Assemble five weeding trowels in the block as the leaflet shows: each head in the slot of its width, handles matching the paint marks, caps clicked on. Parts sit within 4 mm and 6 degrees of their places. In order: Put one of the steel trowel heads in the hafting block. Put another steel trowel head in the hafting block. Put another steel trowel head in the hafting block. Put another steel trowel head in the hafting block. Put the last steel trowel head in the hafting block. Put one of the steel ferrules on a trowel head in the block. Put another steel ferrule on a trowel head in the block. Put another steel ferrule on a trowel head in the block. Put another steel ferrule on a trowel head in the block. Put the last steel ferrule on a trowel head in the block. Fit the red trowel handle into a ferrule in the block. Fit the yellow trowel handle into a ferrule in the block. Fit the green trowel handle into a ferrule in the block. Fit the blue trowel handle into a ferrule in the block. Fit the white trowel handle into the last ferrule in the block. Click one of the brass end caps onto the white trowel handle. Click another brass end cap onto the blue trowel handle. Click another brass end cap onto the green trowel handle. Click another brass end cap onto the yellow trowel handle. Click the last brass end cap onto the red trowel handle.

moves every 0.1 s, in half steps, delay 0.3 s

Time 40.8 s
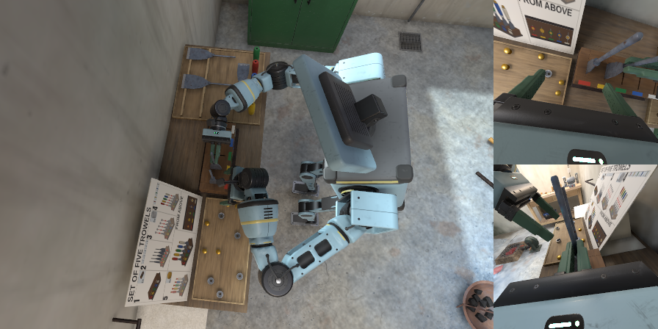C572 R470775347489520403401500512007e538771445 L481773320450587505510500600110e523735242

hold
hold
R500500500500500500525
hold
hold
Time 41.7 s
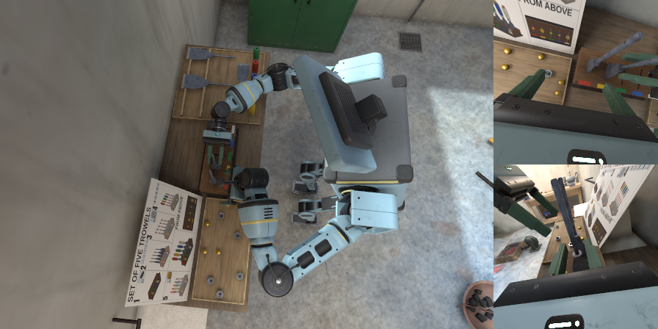C572 R470777347489520403401500512032e539773445 L481773320450587505510500600110e523735242

R507486556503500500500
R511494578514498497500
R517506583524496495500e514456563
R518514582531496494500
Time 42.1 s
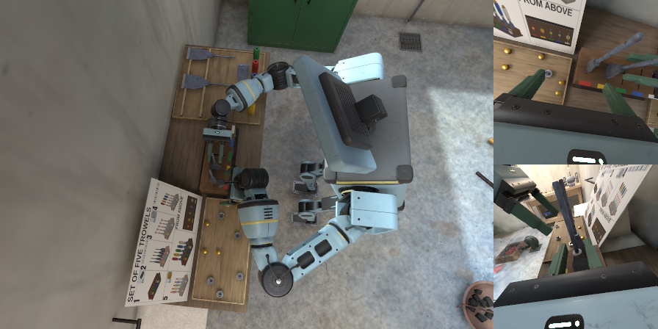C572 R470776351488520403401500512032e539773446 L481773319450587505510500600110e523735242

R518520579535496492500
R517522575537496494500
R517522575537496494500
R518522576537496494500
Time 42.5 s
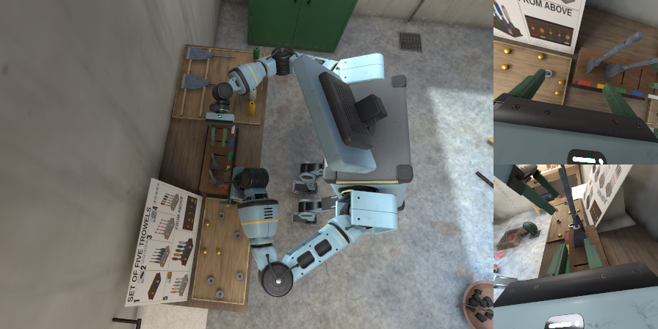C572 R474779370492542409401502510032e543762462 L481773320450587505510500600110e523735242

R518520576537496494500
R518520576537496494500
R517520577538496492500e507460518
R518520579537496491500e506460517
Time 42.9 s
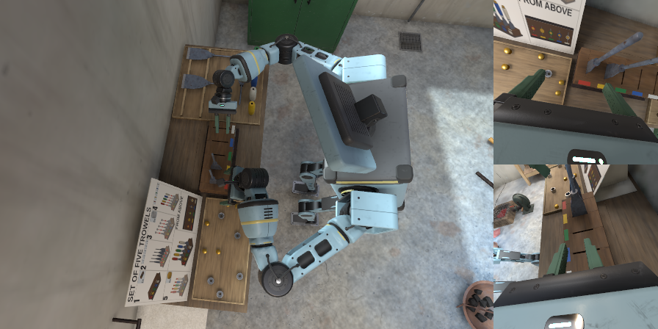C572 R478783385496562422400504509032e545755467 L481773320450587505510500600110e523735242

R518518579535496492500
R518520579537494494500
R517516577537494494500
R517516580537496494500
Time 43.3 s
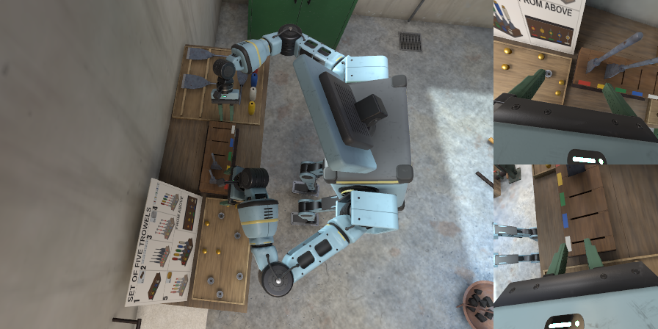C572 R482787402502581442401508508032e547747472 L481773319450587505510500600110e523735242

R517516580537496494500
R518516579538496492500
R518514579537496494500e503478506
R517514580537496494500e507478507
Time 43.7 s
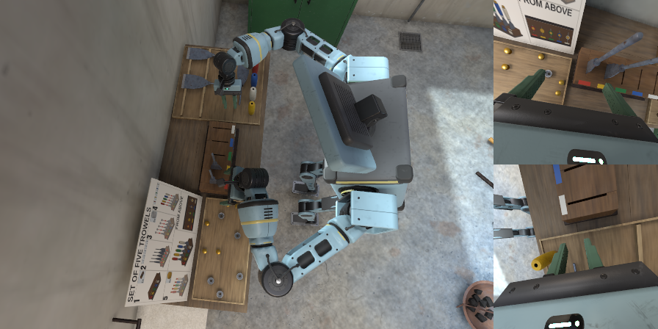C572 R486791420508594466401511507032e549742474 L481773320450587505510500600110e523735242

R517514580537496494500
R518514579537496494500
R518516579535496492500
R517524572532496492500
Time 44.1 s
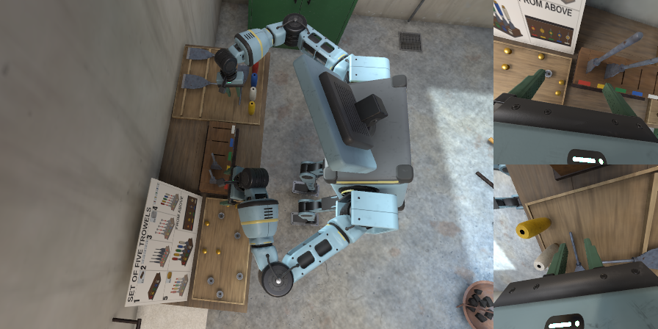C572 R490794437513599493401514507032e550738476 L481773320450587505510500600110e523735242

R518536562530498495500
R516542535517498497500
R510540510e501508501
R506528500501500501500
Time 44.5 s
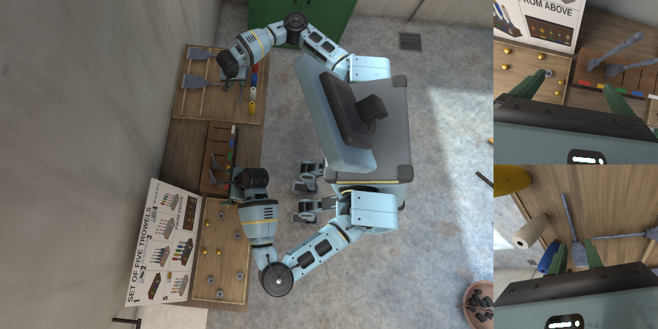C572 R494800456519596522402517509032e552738478 L481773320450587505510500600110e523735242

R501516499
R500508500
R500504500
hold
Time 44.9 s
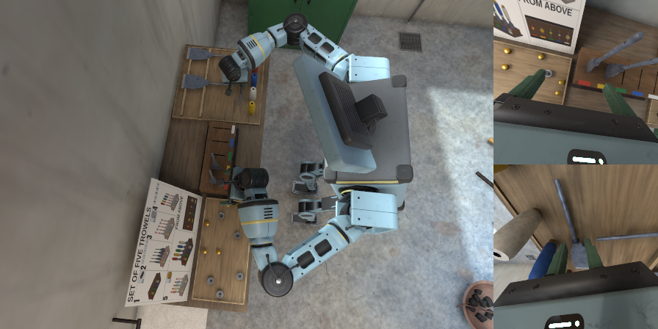C572 R496806457519595524402517509032e553740478 L481773320450587505510500600110e523735242

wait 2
R504516501500500500484
R510530504
R511532503
R507526498
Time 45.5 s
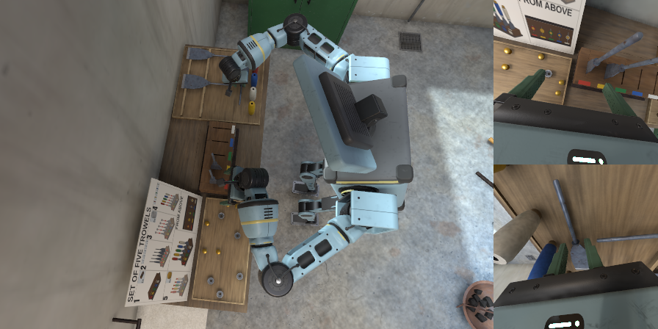C572 R496807457519595524402517509032e553740478 L481773320450587505510500600110e523735242

R504520499
R500512500
R500506500
hold
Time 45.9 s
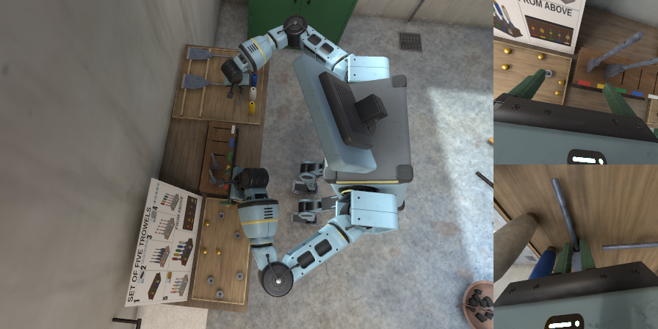C572 R498813457519595524402517509016e554743478 L481773320450587505510500600110e523735242

hold
hold
hold
R500506500500500497484
hold
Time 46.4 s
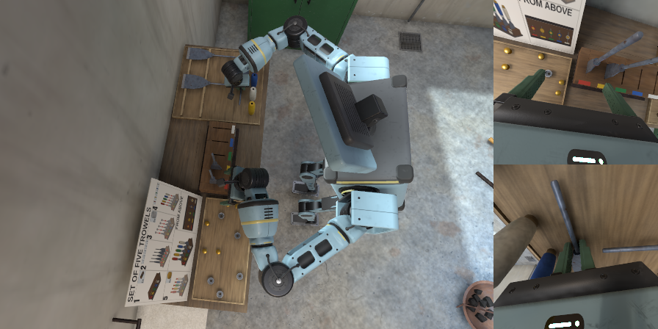C572 R498814457518595524402516510016e554743478 L481773319450587505510500600110e523735242

hold
hold
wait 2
R497476500 L502500521
R491446494497500500500 L505500541
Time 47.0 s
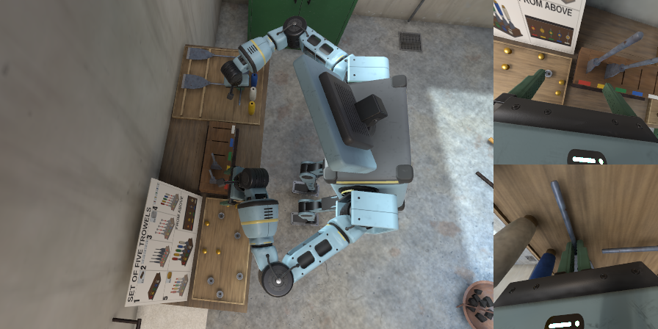C572 R497814457519595524402517510008e553743478 L481773319450587505510500600110e523735242

R481428471484500502500 L507500551e474492544
R479432441472500503500 L507500551
R476438424466500503500e489480492 L505500544
R477446420465500505500e487486490 L505500535
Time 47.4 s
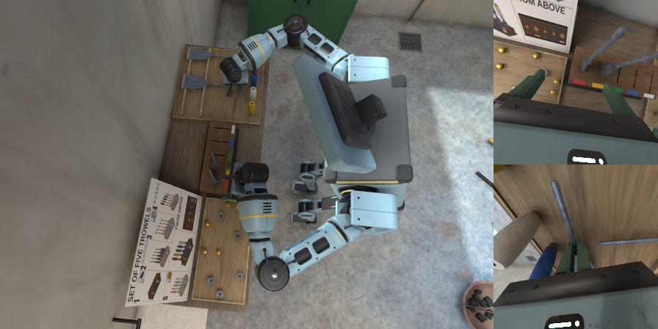C572 R496807456519596521402517509008e553741478 L481773325450587505510500600110e521735246

R477448420465500505500e490492490 L503500523
R479448418463502503500e487496487 L502500513
R479448418463502503500e487498487 L500502506
R479450418463500503500e486502486
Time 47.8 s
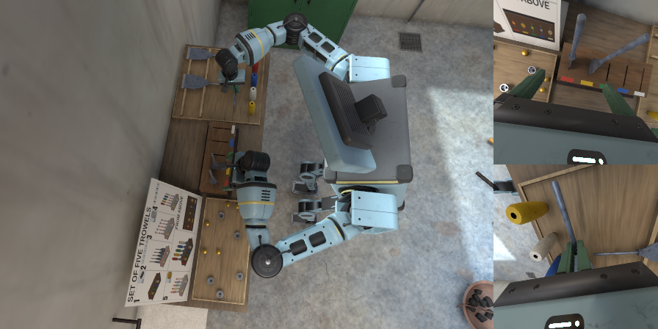C572 R491794439515599496401516505008e551738477 L482773334450587505510500600110e516734255

R479448421463500503500e484502485
R477446420462500505500
R479444421462502505500
R480444420463502503500
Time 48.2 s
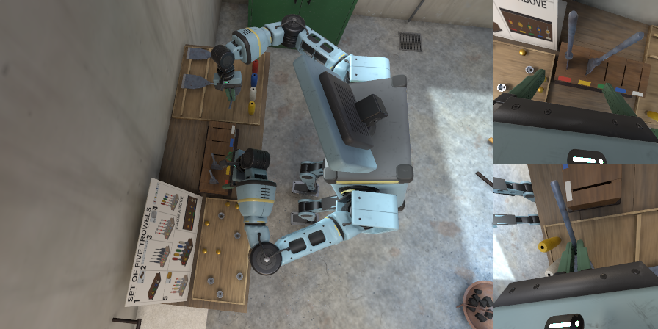C572 R486783421513594468401514501008e548737474 L482773335450587505510500600110e515734257

R479444421463500503500
R477444420462500505500
R477446423463502503500e481510476
R479450421463502503500e480510475
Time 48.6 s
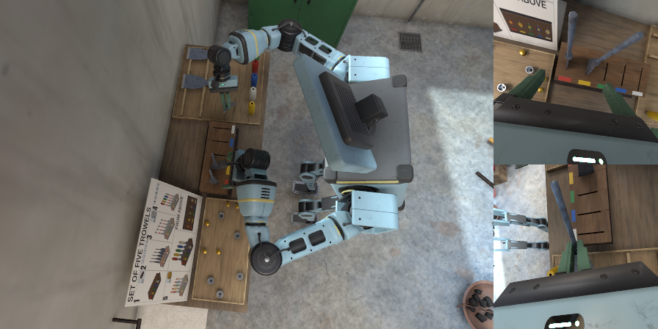C572 R481769401509579439401510497008e543740469 L482773335450587505510500600110e515734257

R477456417463502506500
R477468414462500505500
R479480416463500503500
R480492423466502503500 L500500500
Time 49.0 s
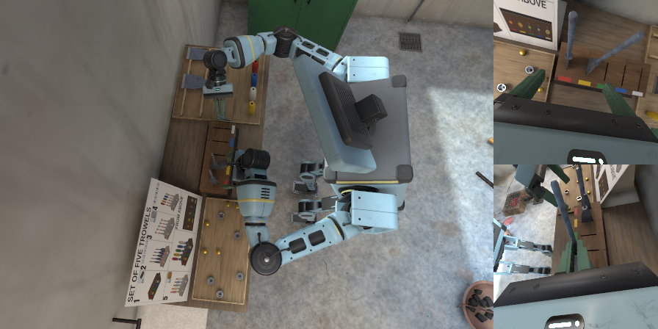C572 R477759386507562422400506496008e540742465 L482773335450587505510500600110e515734257

R486506445472502503500
R492518468480500503500
R498516484487500502500
R501510490
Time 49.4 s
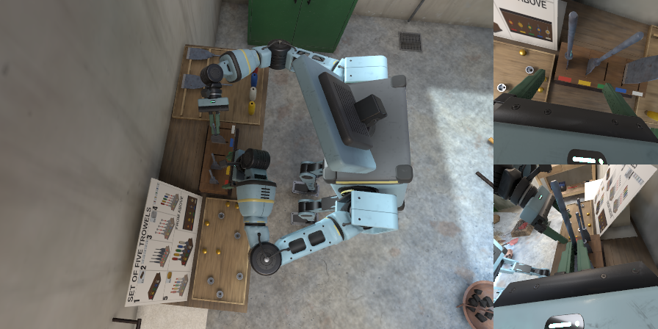C572 R472756368505539408400502495008e536750456 L482773335450587505510500600110e515734257

R501504496497500500500
hold
hold
hold
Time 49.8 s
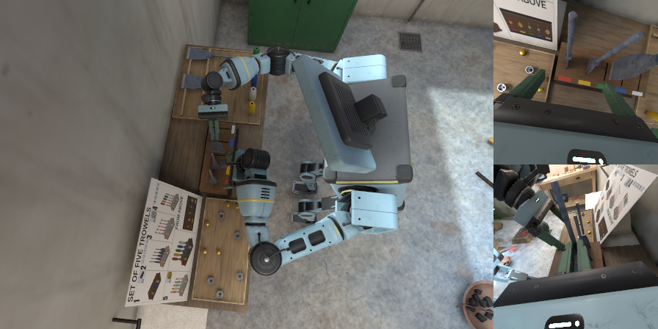C572 R472759365504532405400500495008e536756453 L482773336450587505510500600110e515734257

hold
R500510494
R501518490500498500500
R501516493
R500506497
hold
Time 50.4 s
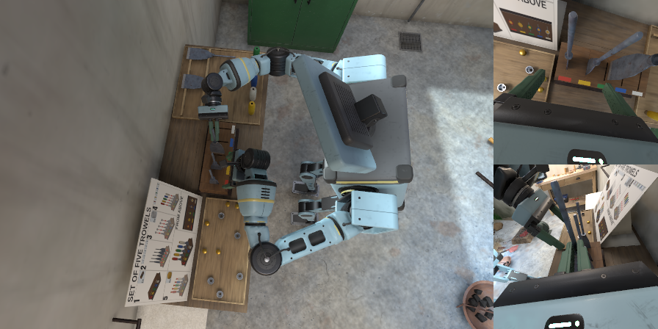C572 R472760364505531405400500495008e536757453 L482773335450587505510500600110e515734257

hold
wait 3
R501504499
R501508499
R501510499
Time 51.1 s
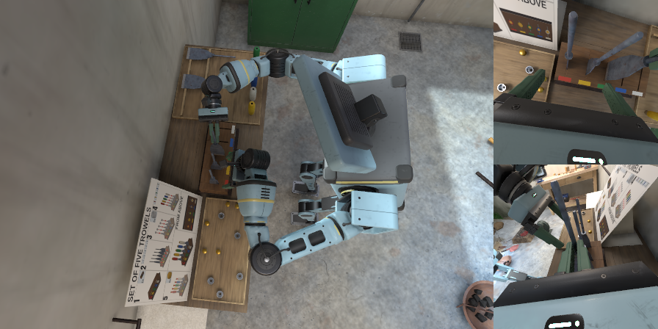C572 R472762363505531405400500494008e535758452 L482773335450587505510500600110e515734257

R500510500
hold
hold
hold
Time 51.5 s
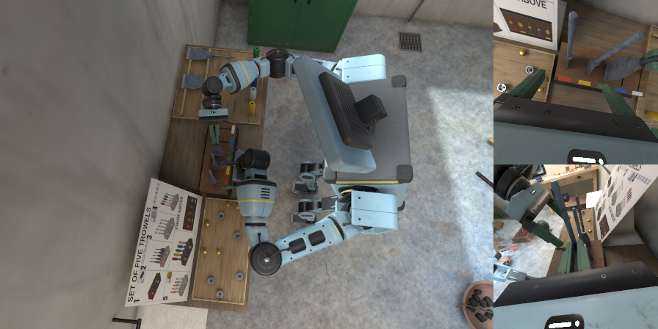C572 R472764363505532405400500494008e536759452 L482773335450587505510500600110e515734257

R500522500e503504500
R500544500
R500548500
R500538500
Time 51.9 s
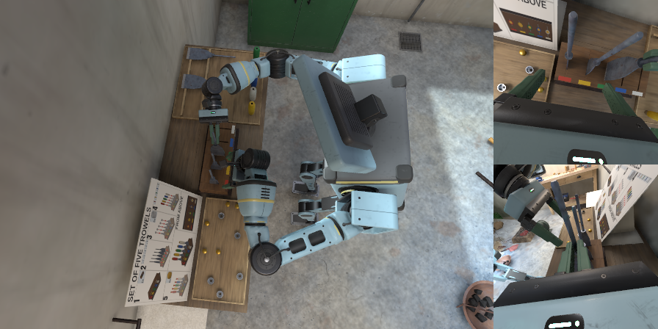C572 R472765363505532405400500494008e536759451 L482773335450587505510500600110e515734257

R500528500
R500522500
R500512500
R500504500
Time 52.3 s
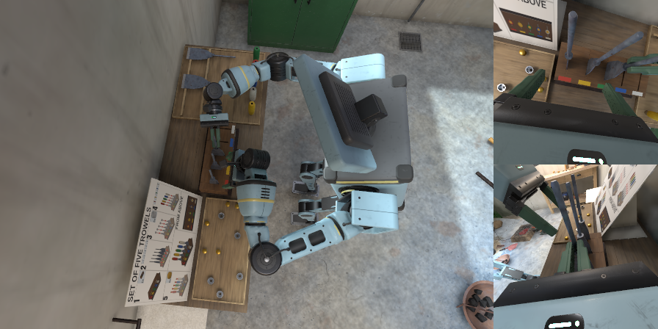C572 R472774363505532405400500494008e537763451 L482773335450587505510500600110e515734257

hold
hold
R500500500500500500525
hold
hold
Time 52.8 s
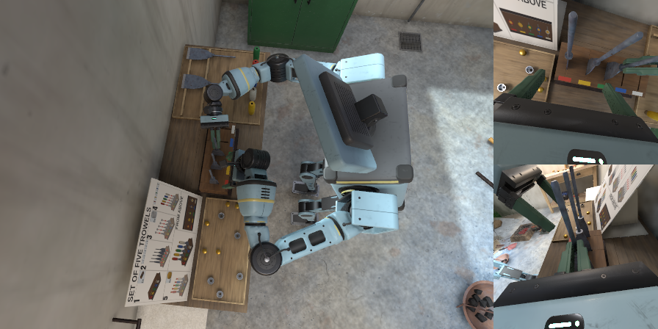C572 R472777363505532405400500494008e537764450 L482773335450587505510500600110e515734257

hold
hold
hold
hold
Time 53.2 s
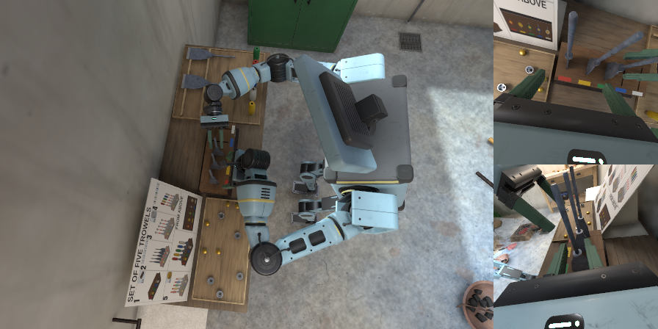C572 R472777363505532405400500494033e537764450 L482773335450587505510500600110e515734257

R499490527
R498480554501498501500
R499484576507492507500
R497496586513486513500
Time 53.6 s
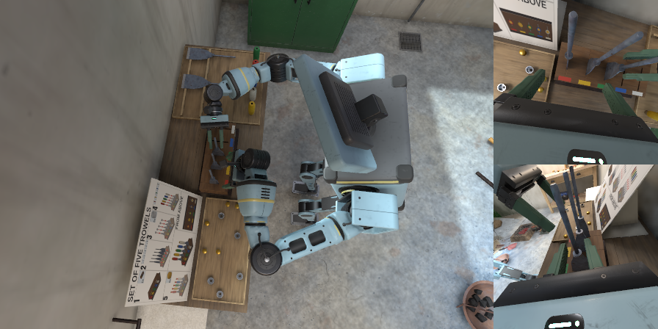C572 R472776365505532405400501494033e538764451 L482773335450587505510500600110e515734257

R500508586519482518500e498466520
R501516582522480518500e496464516 L500500500
R500518581523478519500
R500518581523478519500
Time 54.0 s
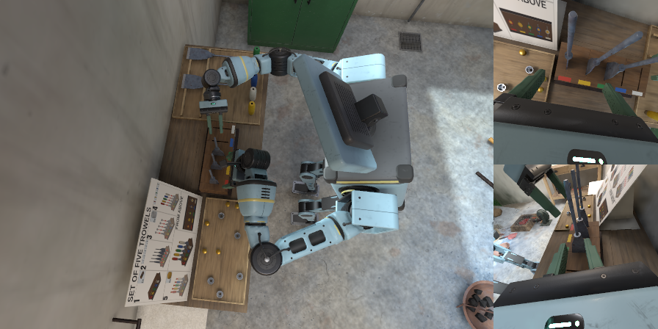C572 R471774381510539408401494487033e539761455 L482773336450587505510500600110e515734257

R500518581523478519500
R500518581523478519500
R500518581522478518500
R500518581522480518500
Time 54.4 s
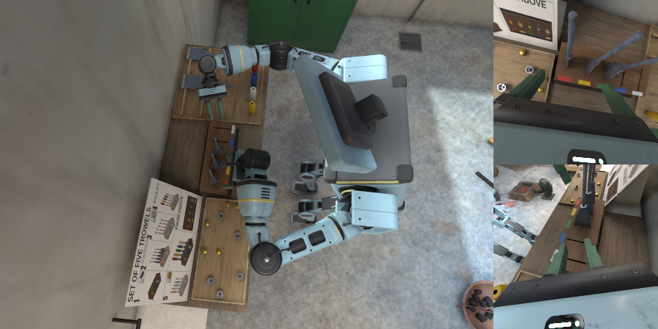C572 R472778399517555418406483470033e538754458 L482773335450587505510500600110e515734257

R499516579523480519500
R497518581523478519500
R497518581523478519500e502474510
R499518582523480519500
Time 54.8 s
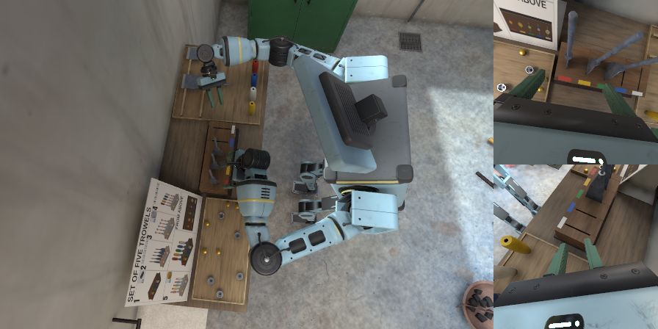C572 R472782417519571432415477452033e538749459 L482773336450587505510500600110e515734257

R497514584523480519500
R496514582523478519500
R496516582523478519500
R496518582523480519500
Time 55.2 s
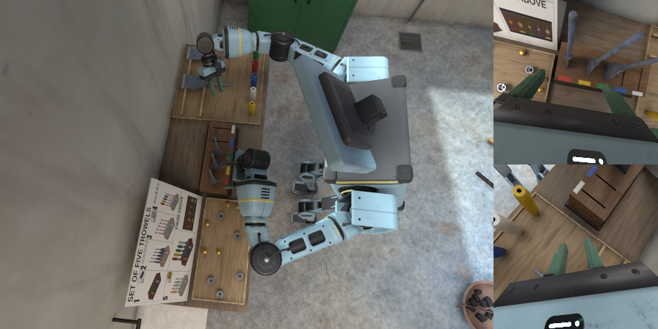C572 R471786435518584448428475435033e538744462 L482773335450587505510500600110e515734257

R496516582522480518500
R496514582522478518500
R494514584522478521500e520488525
R493514582522480521500
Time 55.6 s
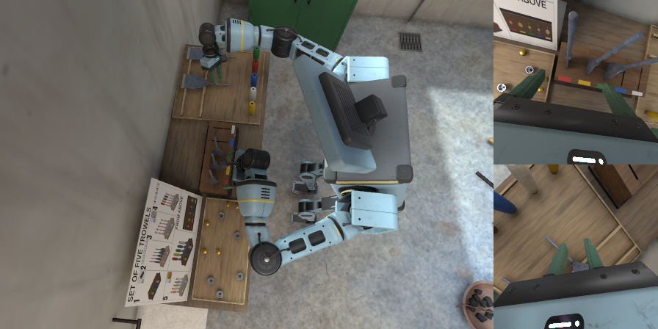C572 R470789453512593466443478421033e540742465 L482773336450587505510500600110e515734257

R494514584523480519500
R494514581523480519500
R493512582523480519500
R493512582523478519500
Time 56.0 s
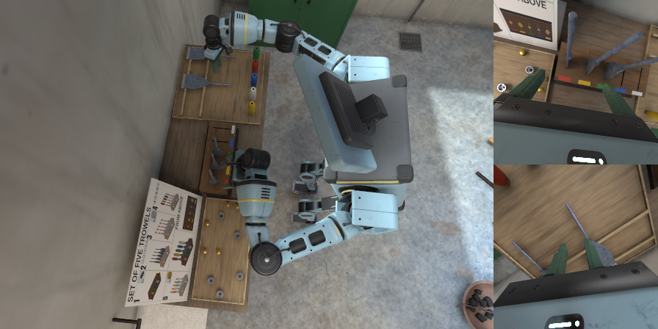C572 R469793474500599485462486408033e545740471 L482773336450587505510500600110e515734257

R494514581522478521500
R494516581520480519500
R494524575519482518500
R495536562517484514500
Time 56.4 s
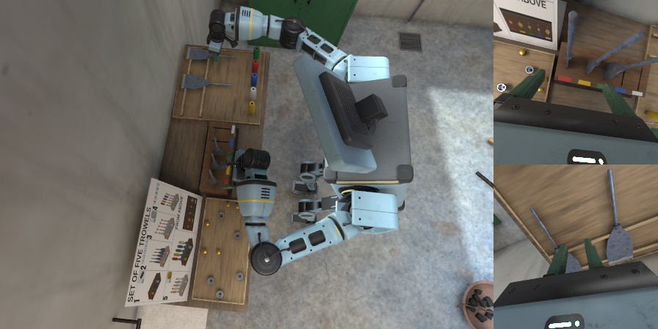C572 R468795490488599500477497403033e549741475 L482773335450587505510500600110e515734257

R496542538510492510500e510512507
R499540516
R500528503501500501500
R500518500
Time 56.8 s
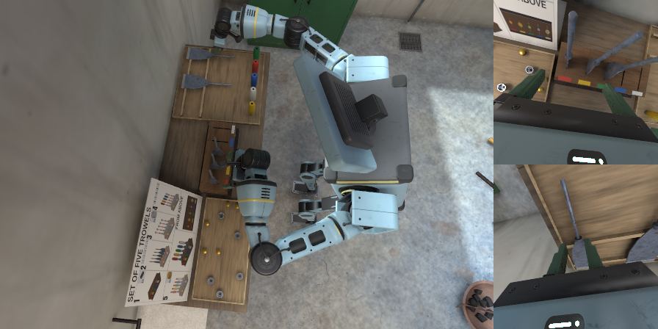C572 R467802505476597510490508401033e554744479 L482773336450587505510500600110e515734257

R500508500
hold
hold
hold
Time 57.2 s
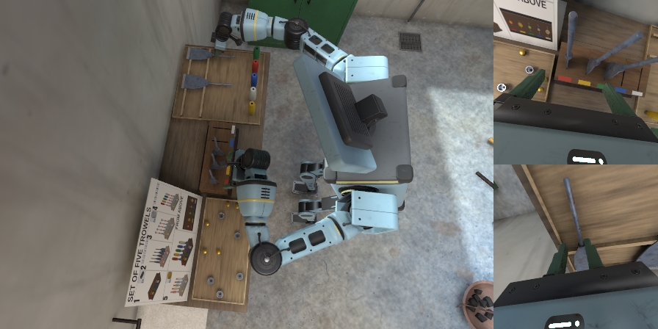C572 R467807506475596511490509401033e554746478 L482773335450587505510500600110e515734257

hold
R493508490
R487516485
R490522487
R497524497
R500524503
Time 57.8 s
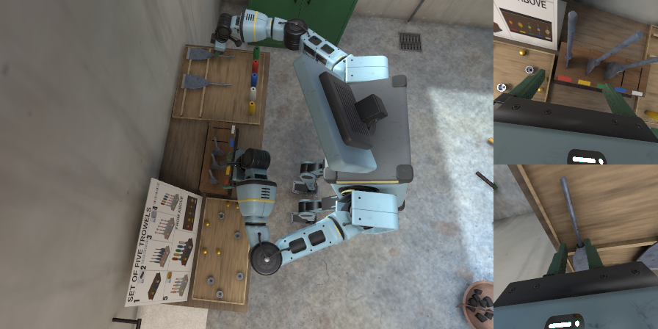C572 R466808505475596511490509401033e554746478 L482773336450587505510500600110e515734257

R499522501
R500514500
hold
R500508500
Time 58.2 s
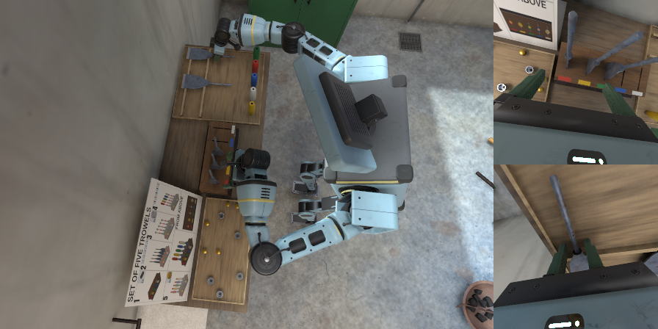C572 R465814504475596511490509401033e552749476 L482773336450587505510500600110e515734257

hold
hold
R500508500501500499468
hold
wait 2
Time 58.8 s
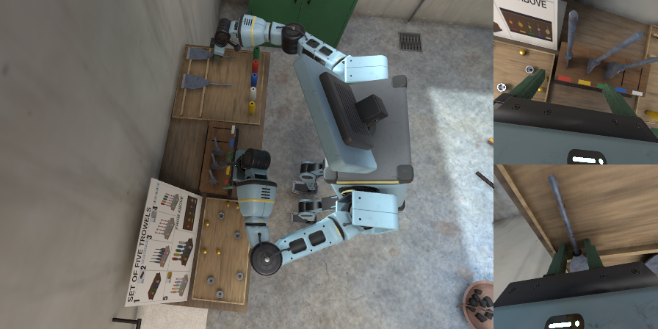C572 R465814504475596511490508401032e551749475 L482773335450587505510500600110e515734257

hold
hold
hold
hold
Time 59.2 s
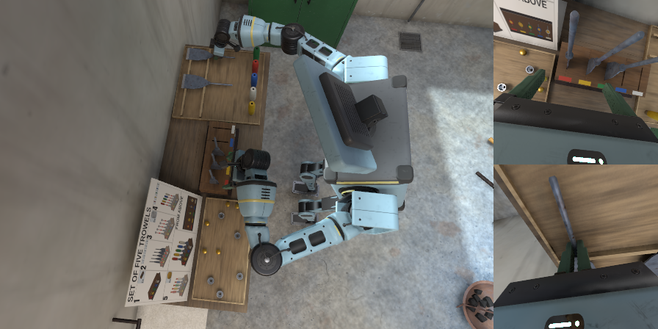C572 R465814503475596511490508401008e551749475 L482773335450587505510500600110e515734257

R503476503 L502500521
R503446494497502497500 L504500542
R501432467490508493500 L505498552
R506438439483516486500 L507500551
R509446425480520483500 L505502541
